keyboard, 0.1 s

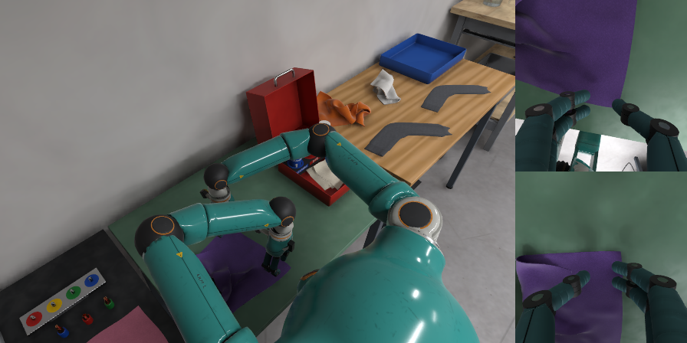R -123 906 661, 0 100 0, 60 0 80, 28, tips 0 -23 145, 12 22 147, -12 22 147. L 40 905 536, 0 100 0, 60 1 80, 28, tips 0 23 145, 12 -22 146, -12 -22 147. Base. Camera 948, -2 70 71, 100 2 0

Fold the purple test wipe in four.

R> f6 s1 L> f6
